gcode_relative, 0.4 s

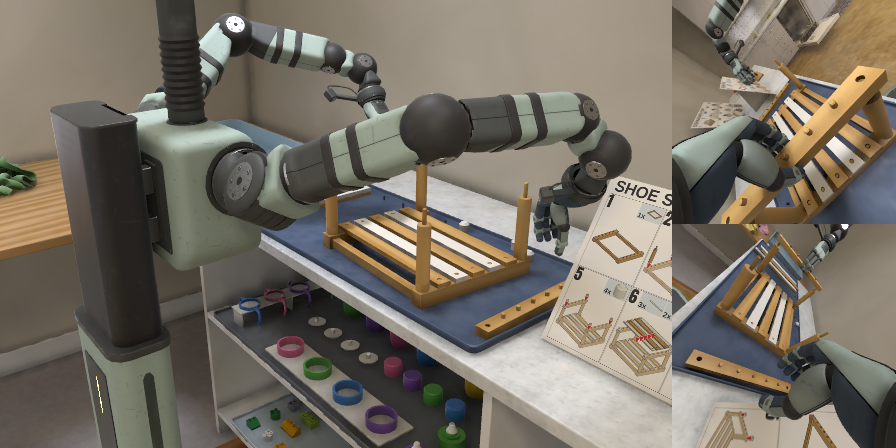R 466 -451 175, 1 1 -100, 43 90 1, 42, tips 13 12 104, 18 67 105, 3 66 105, -11 67 102. L 525 56 199, -5 -1 -100, 12 99 -2, 25, tips 12 -19 104, 18 -57 105, 4 -57 105, -10 -57 102. Base. Camera -428 -1072 634, 55 75 -38, 80 -60 -2

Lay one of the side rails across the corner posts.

T1 G91 G1 X0.0 Y0.0 Z0.0 A0.0 B0.0 C0.0 S41.8
T2 G91 G1 X-0.1 Y0.3 Z-9.5 A0.0 B0.0 C0.0 S9.8
